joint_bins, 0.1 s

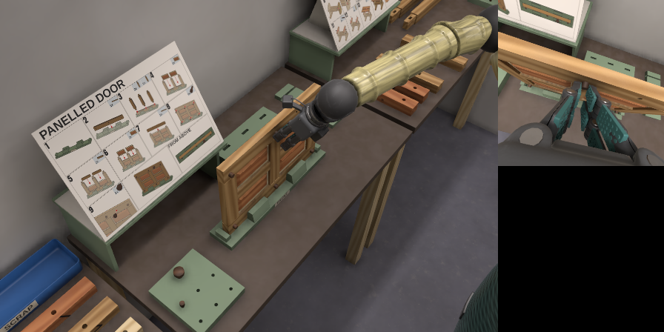R joints 116 46 76 119 -103 -77 77, 743 -139 253, 53 -1 -85, -4 -100 -1, 12. Torso joints 562. Camera 285 661 1187, 38 -54 -75, -81 -58 0

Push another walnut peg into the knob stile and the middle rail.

128 129 128 131 126 129 130 0 128
